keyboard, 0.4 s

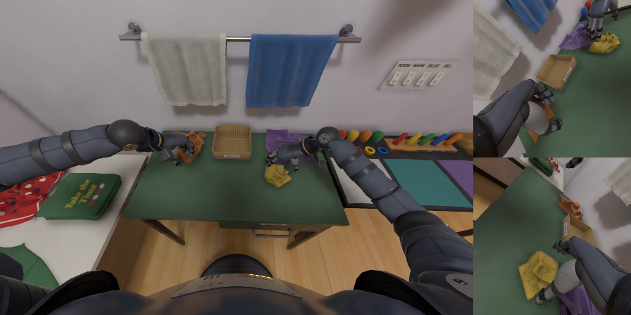R 195 561 384, 0 100 0, -95 0 30, 96, tips 15 -12 123, 21 106 124, 4 107 126, -13 107 122, -28 104 102. L -189 453 350, 0 100 1, -53 1 -85, 36, tips 15 -21 124, 21 -72 125, 4 -73 125, -13 -72 122, -28 -75 110. Base. Head 0 52. Camera 1457, 0 79 62, 100 0 0

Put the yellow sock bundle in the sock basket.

R> a11 f53 w5 q3 L> x1
